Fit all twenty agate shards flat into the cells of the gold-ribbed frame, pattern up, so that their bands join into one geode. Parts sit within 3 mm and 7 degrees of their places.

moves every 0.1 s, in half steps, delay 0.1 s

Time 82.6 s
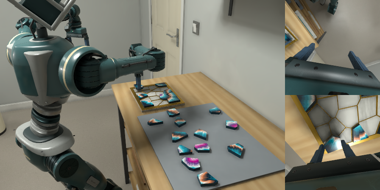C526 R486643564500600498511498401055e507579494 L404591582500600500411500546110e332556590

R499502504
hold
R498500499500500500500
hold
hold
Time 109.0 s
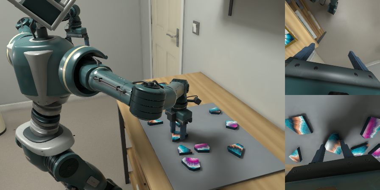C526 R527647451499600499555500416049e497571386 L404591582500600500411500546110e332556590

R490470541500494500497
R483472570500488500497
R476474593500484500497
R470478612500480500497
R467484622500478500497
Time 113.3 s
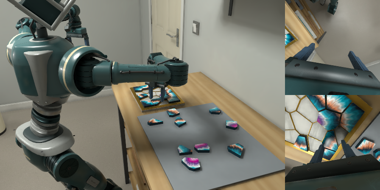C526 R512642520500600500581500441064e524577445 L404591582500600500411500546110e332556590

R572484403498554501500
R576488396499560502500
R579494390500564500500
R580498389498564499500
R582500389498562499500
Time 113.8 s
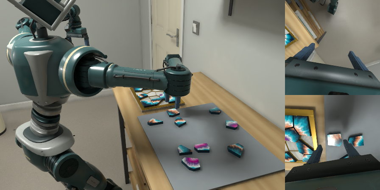C526 R529639496499600499546500411069e521575423 L404591582500600500411500546110e332556590

R581498391500562500500
R581500391500562500500
R581500391498562499500
R581500391498562499500
R579502390498562499500
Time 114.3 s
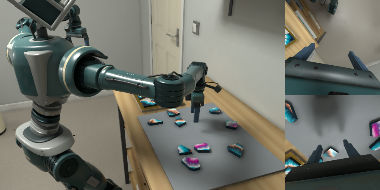C526 R550639467499600499490499400069e513574404 L404591582500600500411500546110e332556590

R579508390498562499500
R579512392500562500500
R575514399501558498500
R567516410499552498500
R553516430498540499500
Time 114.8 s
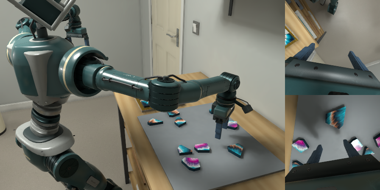C526 R570641439498600500439499421069e509573399 L404591582500600500411500546110e332556590

R539514449498530499500
R524508470499518498500
R513504485501510498500
R504502493
hold
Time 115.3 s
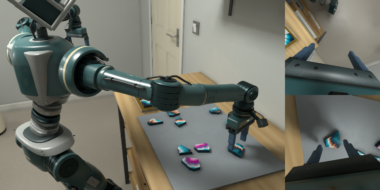C526 R579644426499600500421499439069e511574402 L403591582500600500411500546110e332556590

hold
hold
hold
R500510500
R500518500
R500522500
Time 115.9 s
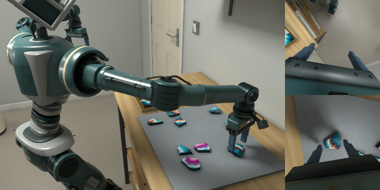C526 R579645426499600499421499439069e511574402 L403591582500600500411500546110e332556590

R500520500
R500514500
R500508500
hold
hold
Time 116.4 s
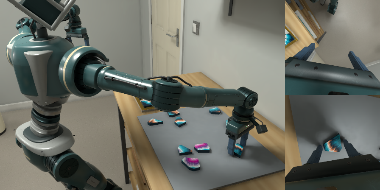C526 R579649426499600499421499439069e511575402 L404591582500600500411500546110e332556590

R500500500500500500483
hold
hold
hold
hold
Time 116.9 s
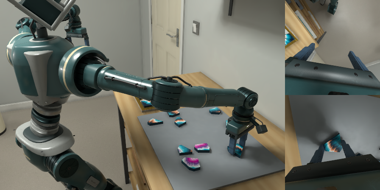C526 R579649426499600499421499439055e511575402 L404591582500600500411500546110e332556590

hold
R500486500
R499474504498498499500
R488468517498488499500
R473470534500474500500
R453472557500456500500
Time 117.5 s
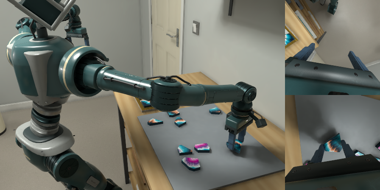C526 R577643430500600499427499432055e510574400 L404591582500600500411500546110e332556590

R437474575499442502500
R426478592499432502500
R419484601500424500500
R416492604500422500500
R416496604499422502500
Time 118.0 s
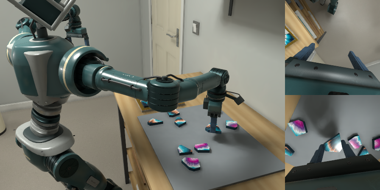C526 R558638453501600498480498402055e509573399 L404591582500600500411500546110e332556590

R415498606499422502500
R415500606499422502500
R414500603500420500500
R414500603500420500500e534508561
R416500604501422502500
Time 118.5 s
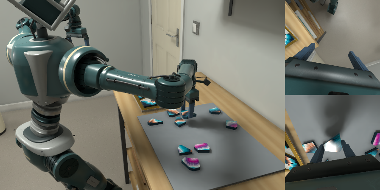C526 R538638478501600498544497410055e514575407 L404591582500600500411500546110e332556590

R417500606501422502500
R414502603499422502500
R416502604500422500500
R416504604502422501500
R417508602501424502500e511508614
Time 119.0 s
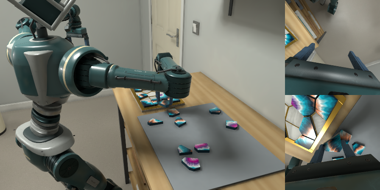C526 R516638506501600498592498461055e522579430 L404591582500600500411500546110e332556590

R421514595499428502500
R430516585500436500500
R444516568502448501500
R459512552502460501500
R473508534502474501500
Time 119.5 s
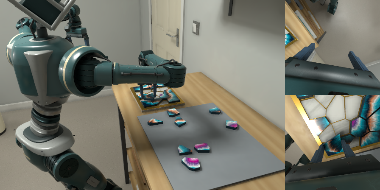C526 R498642529501600499598500521055e522582459 L404591582500600500411500546110e332556590

R483506520502486501500
R493502510500494500500
R497500503500496500500
hold
R500500500
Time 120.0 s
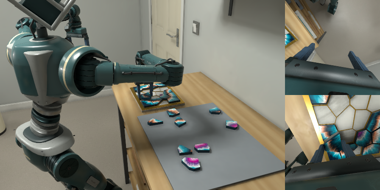C526 R496643532501600499596500529055e522583463 L404591582500600500411500546110e332556590

hold
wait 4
R500508500
R500516500500502500500
R498518499
R500516500
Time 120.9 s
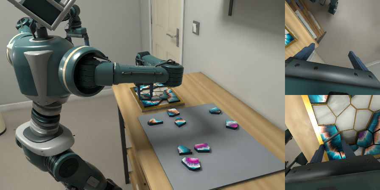C526 R495646532500600499596500528055e521584463 L404591582500600500411500546110e332556590

R500512500
R500508500
hold
R500500500500500500510
R500500500500500500507
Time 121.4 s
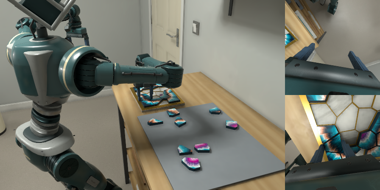C526 R495647532501600499596500528060e521585463 L404591582500600500411500546110e332556590

hold
hold
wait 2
R500490500
R501478498
R503474482500494500500
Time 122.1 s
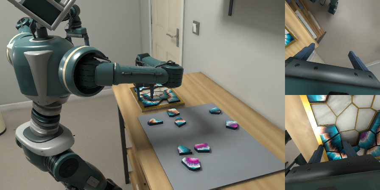C526 R495645532500600499596500528062e521584463 L404591582500600500411500546110e332556590

R505478462500484500495
R509482436500474500500
R513482416500468500500
R516484398500462500500
R517490390498458501500
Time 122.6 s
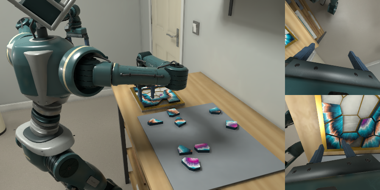C526 R498640514501600500587500550057e524581444 L404591582500600500411500546110e332556590

R516500386498456501500
R516508386498454499500
R516514394500458500500
R514516406500464500500
R512516426498470499500
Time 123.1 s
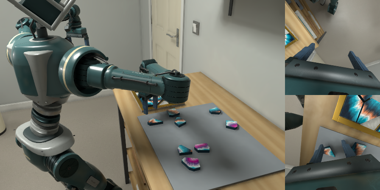C526 R502642486500600500562500578057e517577414 L404591582500600500411500546110e332556590

R508512446498478499500
R504506468499486502500
R503504482
R502502492500498500500
hold
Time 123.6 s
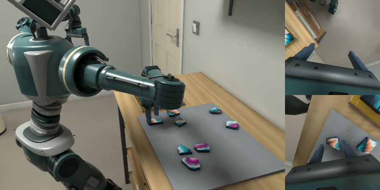C526 R503644478499600499553501585057e513575405 L404591582500600500411500546110e332556590

hold
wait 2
R500508500
R500516500
R500520500
R500518500
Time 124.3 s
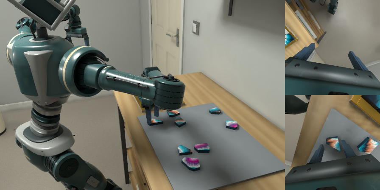C526 R503646477500600499552501585057e513576406 L404591582500600500411500546110e332556590

R500512500
R500506500
hold
hold
R500500500500500500483
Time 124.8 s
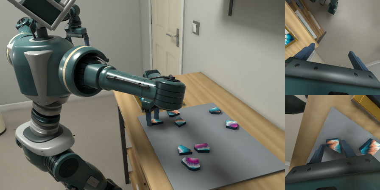C526 R503648477500600499552501585057e513576406 L404591582500600500411500546110e332556590

hold
hold
hold
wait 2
R500488500500500500497
R501476502500502500500
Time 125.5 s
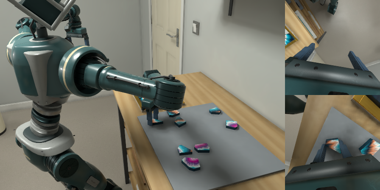C526 R503648477500600499552501585043e513576406 L404591582500600500411500546110e332556590

R503470509500514500500
R506472521498530499500
R514476538498552501500
R518478550499572502500
R522482559500586500500e526500558
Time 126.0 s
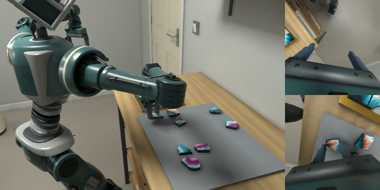C526 R505641483499600498574502567043e517577412 L404591582500600500411500546110e332556590

R522486563500592500500
R523492568500596500500
R523496568500598500500
R523502568500598500500
R524504566501598498500
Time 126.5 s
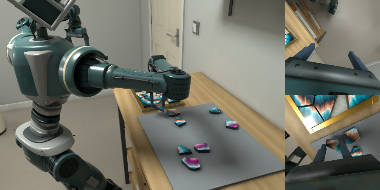C526 R510639498499600498600501498043e521578425 L404591582500600500411500546110e332556590

R524508566501598498500
R524510566500596500500e507506561
R521510561500588500500e504504562
R519510554501580498500e502502555
R516510545501566498500e500508542
